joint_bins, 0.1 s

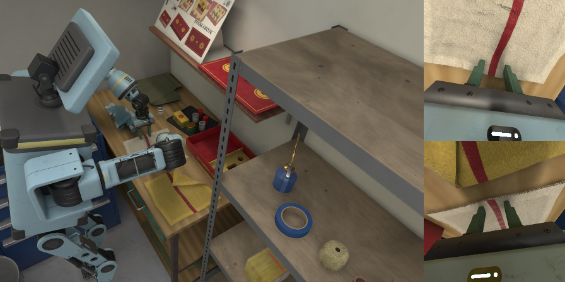R joints 103 0 -129 80 -75 32 -21, 437 73 20, -1 35 -94, -100 -5 -1, 40. L joints 102 53 -125 99 -91 48 -43, 432 303 18, 0 -15 -99, -100 -4 0, 40. Torso joints 490. Base. Camera 73 -925 1182, 40 61 -68, 88 -47 9

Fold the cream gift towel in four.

127 127 128 127 128 128 128 92 127 127 128 127 128 128 128 93 128 128 128 128
